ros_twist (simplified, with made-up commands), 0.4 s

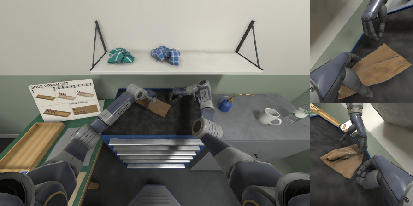R 672 -129 1007, 10 33 -94, 32 88 34, 5, tips 15 37 124, 21 57 126, 4 57 125, -12 57 122, -28 59 109. L 642 28 1011, 11 -2 -99, -85 52 -10, 96, tips 15 10 124, 21 -104 124, 4 -104 125, -13 -105 122, -28 -102 103. Base. Head 0 46. Camera 116 0 1549, 70 0 -72, 0 -100 0

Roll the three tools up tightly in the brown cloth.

right_twist: {linear: {x: 0.000, y: 0.000, z: 0.000}, angular: {x: 0.00, y: 0.00, z: 0.00}}
right_gripper: {position: 0.005}
right_thumb: {thumb_x: 0.000, thumb_y: 0.000, thumb_z: 0.000}
right_index: {index_x: 0.000, index_y: 0.000, index_z: 0.000}
right_middle: {middle_x: 0.000, middle_y: 0.000, middle_z: 0.000}
right_ring: {ring_x: 0.000, ring_y: 0.000, ring_z: 0.000}
right_little: {little_x: 0.000, little_y: 0.000, little_z: 0.000}
left_twist: {linear: {x: -0.007, y: -0.009, z: -0.058}, angular: {x: 0.07, y: 0.14, z: 0.00}}
left_gripper: {position: 0.096}
left_thumb: {thumb_x: 0.000, thumb_y: 0.000, thumb_z: 0.000}
left_index: {index_x: 0.000, index_y: 0.000, index_z: 0.000}
left_middle: {middle_x: 0.000, middle_y: 0.000, middle_z: 0.000}
left_ring: {ring_x: 0.000, ring_y: 0.000, ring_z: 0.000}
left_little: {little_x: 0.000, little_y: 0.000, little_z: 0.000}
cmd_vel: {linear: {x: 0.000, y: 0.000}, angular: {z: 0.000}}
head: {pan: 0.00, tilt: 0.00}
